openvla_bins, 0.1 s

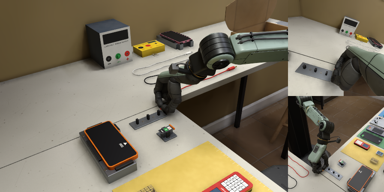R 57 41 816, -22 89 40, -39 -46 80, 0, tips 22 44 128, 25 67 131, 8 53 83, -13 49 74. Camera 461, -6 -85 -52

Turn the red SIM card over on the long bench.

128 125 126 128 128 128 0 128 128 128 128 128 128 128 128 127 128 128 128
